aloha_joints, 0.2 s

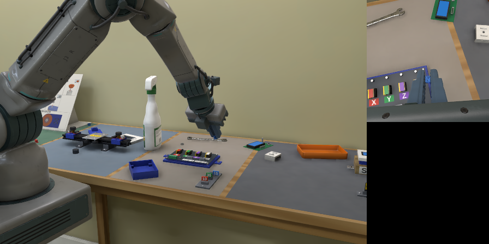R joints 80 43 59 117 -68 11 -157, 569 -247 95, 64 2 -77, 4 -100 0, 8. Torso joints 408. Base. Camera -357 -737 382, 81 53 -23, 55 -84 -1
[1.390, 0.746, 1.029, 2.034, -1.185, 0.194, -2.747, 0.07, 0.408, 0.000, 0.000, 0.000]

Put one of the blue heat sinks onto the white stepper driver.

[1.387, 0.844, 1.054, 2.049, -1.317, 0.204, -2.749, 0.00, 0.409, 0.000, 0.000, 0.000]
